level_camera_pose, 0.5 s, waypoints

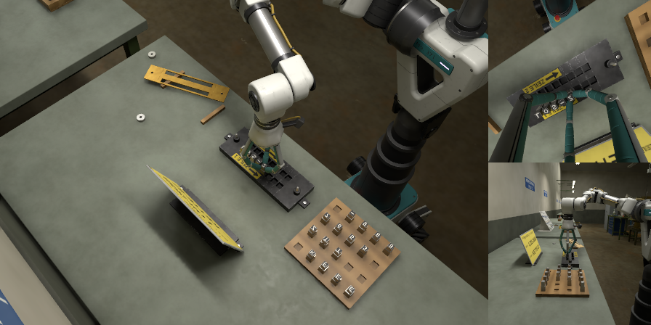R 55 1039 621, 0 100 0, -28 0 -96, 13, tips 0 -12 199, 11 7 199, -11 7 199. Base. Camera 1090, 0 85 52, 100 0 0
R514760405500600500472500404013t500500500i500500500m500500500 B500500500

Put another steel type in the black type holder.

R514760405500600500472500404021t500496500i503502500m497501500
